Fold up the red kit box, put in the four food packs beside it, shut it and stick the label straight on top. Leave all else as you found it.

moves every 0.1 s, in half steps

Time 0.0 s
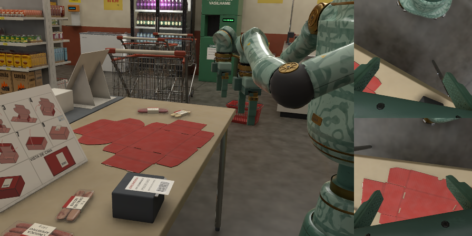C517 R548577576500600500503500400110e611552597 L553574486499600500503500400110e560535416

hold
B501499499
B504496495
R500500500 B508492490
L499500503 B512487485
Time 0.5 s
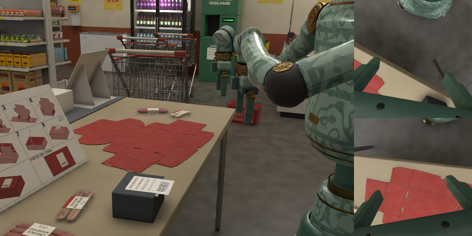C517 R548577580500600500501500400110e611552599 L551574490499600501501501400110e558535418

B516483481
B519479477
B522476473
B525473469
B528470466
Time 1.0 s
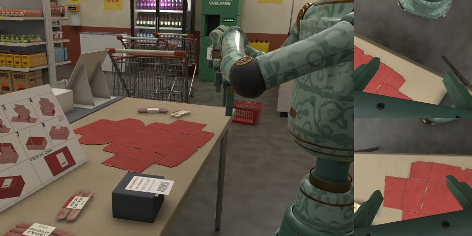C517 R547577601500600500492500400110e611552612 L541574510499600501492501400110e542535437

B529468464
B530467463
B530467463
B530467463
B529468463
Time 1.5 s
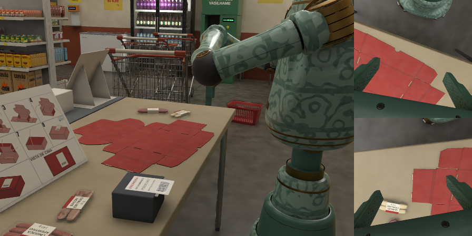C517 R548577629500600500479500402110e614552632 L531574541499600501478500402110e522535467

B529468464
B527470467
B525473470
B522477473
B519480477
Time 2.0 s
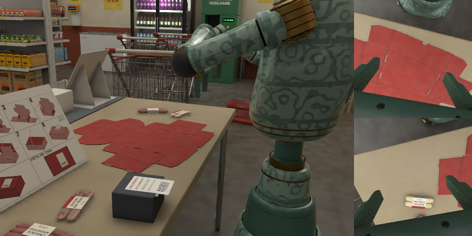C517 R553577653500600499468500405110e618552649 L526574567499600501467500405110e508535496

B515484481
B511488486
B508492491
hold
hold
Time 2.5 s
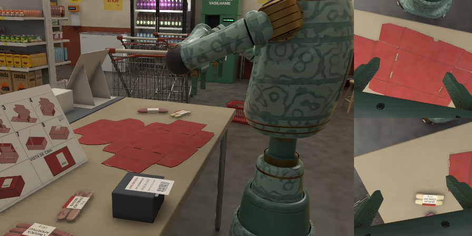C517 R555577661500600499464500407110e620552655 L524574575499600501464500407110e504535508

hold
hold
hold
hold
hold
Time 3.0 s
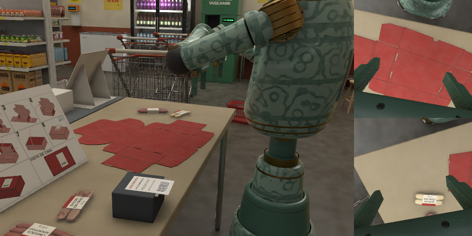C517 R555577660500600499465500407110e620552655 L524574575499600501464500407110e504535507

hold
hold
hold
R500502500 L500502500e491488500
R500514500e500514500 L500514500e475462500
R500530500e498530501 L499530498e464450501
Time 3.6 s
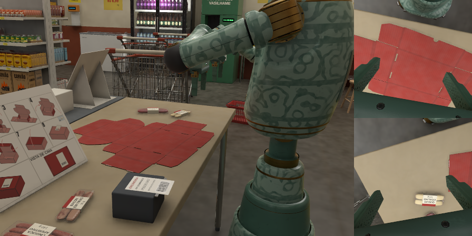C517 R555578660500600500465500407110e620553655 L525575575499600501464500407110e502532507

R500546500e499544498 L497544499e466458505
R499556498e500554496 L499554498e474474507
R501554497e500552496 L499552498e480488509
R502544499e499544503 L500544500e484498509
R500540500e497542504 L500542500e485502510
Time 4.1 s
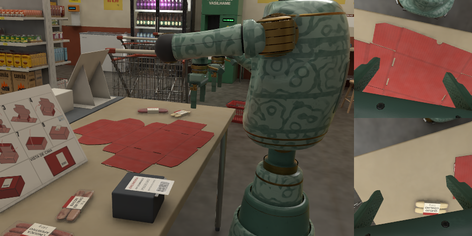C517 R555591660500600499464500407110e620565655 L524588575499600501464500407110e495526509

R500540500e498542505 L500540500e488502511
R500542500e499542503 L500538500e489498513
R502536499e499538507 L502534499e490490515
R502522499e500528512 L502522499e494480515
R502506499 Le499476510
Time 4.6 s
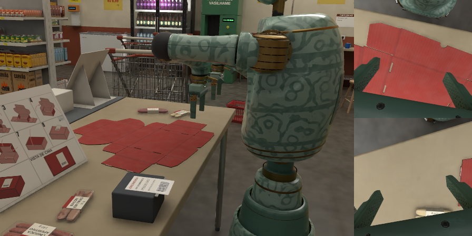C517 R555601660500600500465500407110e620575656 L525598575499600501464500407110e492524513

L500498500
hold
hold
hold
R461524524525480512500 L447510486500502500500
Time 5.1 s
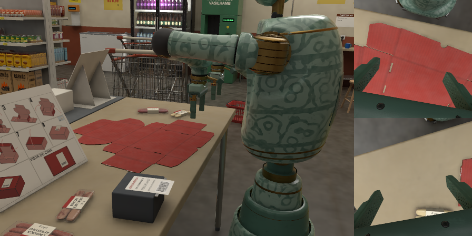C517 R555601660500600500464500407110e620575656 L525598575500600501464500407110e492522514

R422542545550460520500 L396520473502504499500
R393532546560448522500 L369526461502504499500
R382508538560444517500e437560436 L370526460502506499500
R379486528560440513500e428550439 L375524460500506500500
R373468518560438510500e430534452 L375524460500506500500
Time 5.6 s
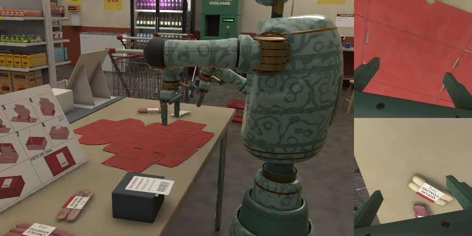C517 R529606670476589539504541409110e606590643 L494603567501600501460502409110e487529496

R367454503559438508500e437516469 L375526460
R366446489559440508500e443504479 L373526460501504502500
R368438477560440510500e448500485 L373524460501506502500
R372432463562440509500e453498489 L373524460501506502500
R375428448562442509500e456494490 L373524460501506502500
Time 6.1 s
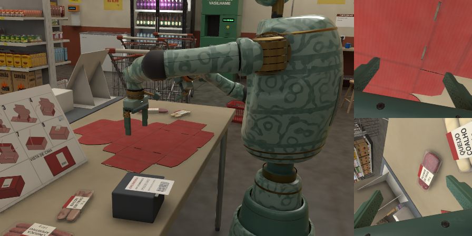C517 R495593667444559558539580455110e591591638 L461610556501600502455502411110e487537490

R383426437561444512500e460490494 L382522465501504502500
R391426423561444512500e462488498 L424512478501502502500
R400428414563446511500e463486500 L474504494
R408428400564446513500e465482503
R417430391564446513500e464474513
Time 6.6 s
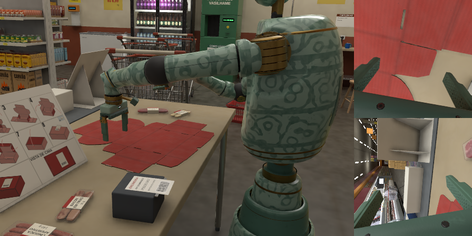C517 R467574647414523546537590524110e580587637 L444613551502600502453503412110e489541496

R427438380564446513500e465472515
R437446377566448512500e466472512
R448454369567448513500e466472509
R460462366567448513500e466468512
R473474364568448515500e467466514
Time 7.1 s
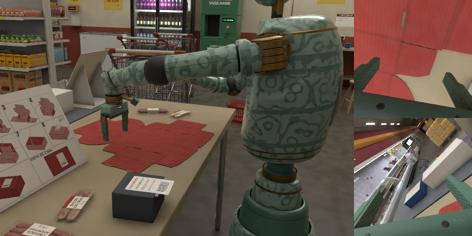C517 R451561614400496507503560580110e570580640 L444613551501600502453502412110e489541496

R483486366568450515500
R494498369568450515500
R504510375568450515500e462438526
R514526385567450513500
R522538394569450512500
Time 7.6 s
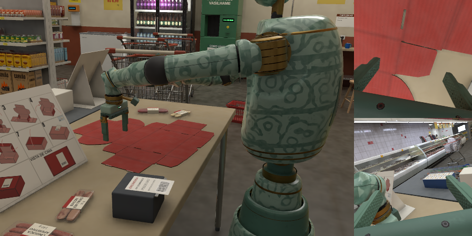C517 R450562581409492460460502591110e561568644 L444613551501600502453502412110e489541496

R529550408569450512500
R534560422570450511500
R538570440569450510500
R542576456569450510500
R545584478569450510500e477454499
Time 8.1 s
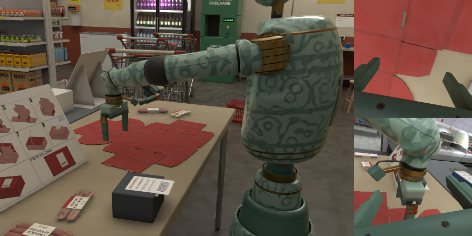C517 R459578562434519427430450551110e553554645 L444613551501600502453502412110e489541496

R546588497570450507500e479458495
R546590520571452504500e480456497
R545586539570452502500e480452497
R544576563569452501500e483448498
R542560584570454498500
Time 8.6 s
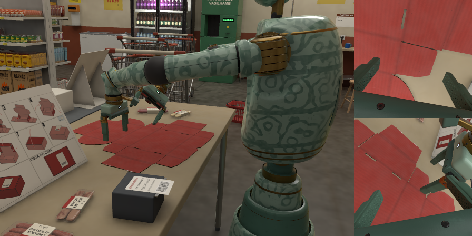C517 R471601569465562430426436480110e548543645 L444613551501600502453502412110e489541496

R541548608571454495500
R537540626571456493500
R533532637569460489500
R530524646566462487500e490454494
R529520651564466483500
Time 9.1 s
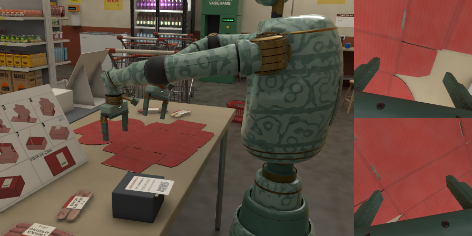C517 R480611603490595472442471424110e547530645 L444613551501600502453502412110e489541496

R525516640558472484500
R514508588536482491500
R507502533516492496500
R502500504
hold
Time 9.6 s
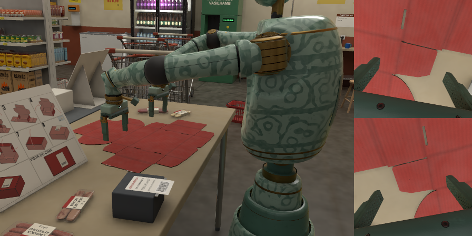C517 R483613622499600498453498412110e546527644 L444613551501600502453502412110e489541496

R501508497500500500490 L502506499500500500490
R500546496498498501500 L501542497
R501584493500496500500 L499576494
R502584495500496500500 L500574496
R501552497 L501546497
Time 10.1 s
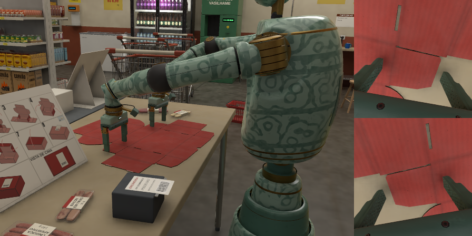C517 R483627621500600498455498411100e544536641 L444625550502600502453502412100e491548499

R502522499 L503518501
hold
hold
R501514497499500498496 L502510499498500501496
hold
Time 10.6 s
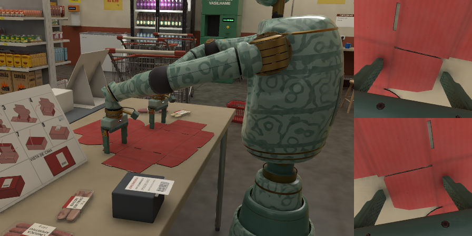C517 R482628621499600498455498411098e544538640 L444626550501600503453503412100e491549499

R502512499502500499496 L502510499496500500496
R502512499504500498500 L501510497494500501496
R503512501504500498496 L501508497
L499508494494500501496
R505510504504500495496 L499508494494500501500
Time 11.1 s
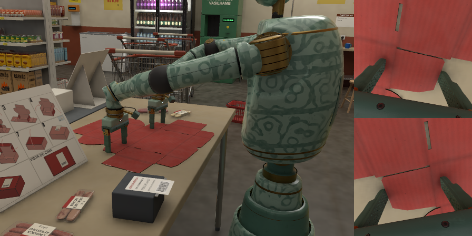C517 R482628620499600498455498411091e544538640 L445626551500600502454502411091e491549500

R505510504506500494500 L499508494493500504496
R504512503507500496496
R504512503 L500510496496500500496
R504512503504500498496 L500510496496500500500
L501510497496500500496
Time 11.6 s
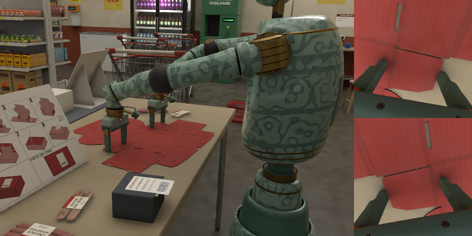C517 R482627621499600500455499411089e543537639 L444626550500600501454500411088e491549500

hold
L501510497496500502496
R504510503506500494505 L501508497495500503500
R504508503512500493500 L501506497489500504496
R503504501519500489505e478492464 L502502499482500508500
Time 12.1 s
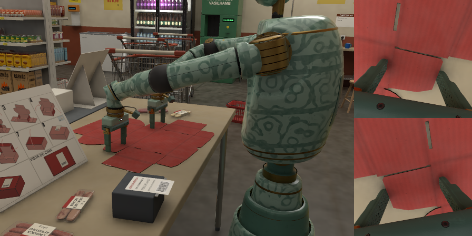C517 R482627621501600502455503411087e543537638 L444626550498600498454497411086e491548501

R503500501525500486500 L502498499475500512500
R504498498528500485500e475504450 L503496501471500514500
R504498498530498484505 L503494501471500514505
R503498496530498484500 L504494503469502515500
R503502496523498487505 L504498503476502511505
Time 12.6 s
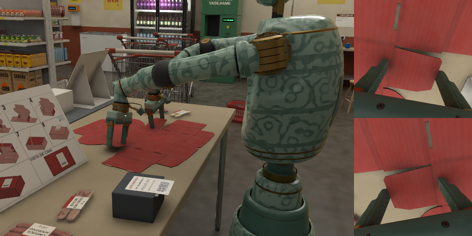C517 R482624621513596525456528415084e536536626 L445622551487596475456472414083e494546511

R502510499504498498500 L502508499498502501500
R503518501483498507505 L500516500518502490505
R503518501475498509500 L500516500525502486500
R503516501479498507505 L502512504521500488505
R501510497489500504500 L503508505512500493500
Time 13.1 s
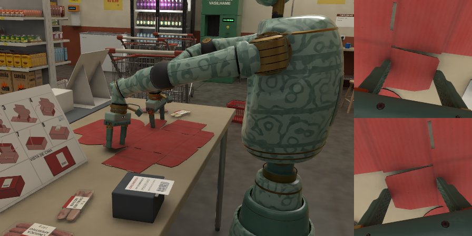C517 R483625621508599515456517412080e539536632 L444624549491598485455482413074e492547505

R502506495496500502505 L507504508505500497505
hold
R500504491498500501505 L506502511504500498505
hold
R497504490498500501505 L508502514503500496505
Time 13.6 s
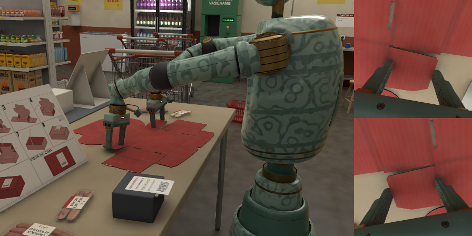C517 R483625622507599515455516412074e540536633 L443624549492599486455483412069e492547504

hold
R496506489496500500505 L510504515504502498505
hold
L510504515505502497505
R498504488
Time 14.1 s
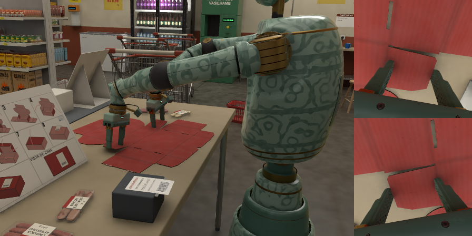C517 R483625622508599515455517412072e540536633 L443624548491598485455483413064e492547504

hold
L510504518505500497505
hold
R498504488496500502505
L511504517
hold
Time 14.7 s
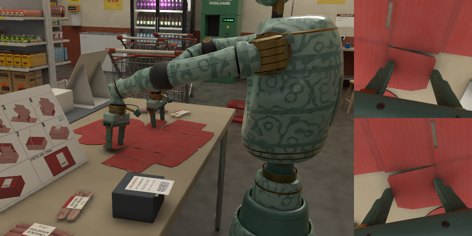C517 R483625623508599515455517412071e540536634 L443624548492599485455483413063e492547504

hold
hold
hold
R497504486
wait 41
R496502484483498507539 L512502518518500490540
R495498482471498514500 L512498518530500484540
R496494493468500517500 L504494507532500483527
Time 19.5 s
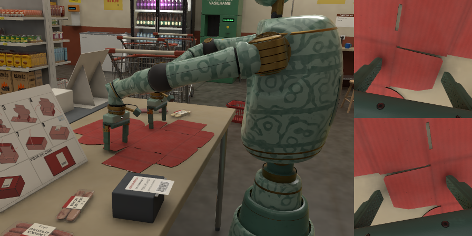C517 R482625621502600503455503411110e542536637 L444624551498600497454497411103e491547501

R499492494468500517500 L505492504532500483500e493502463
R498494492468500517500 L506494506532500483500e496504468
R494492489468500516500 L506492511530500484500
R489478481476500511500 L511480519524500489500
R487464473486500508500 L515466526515500494500
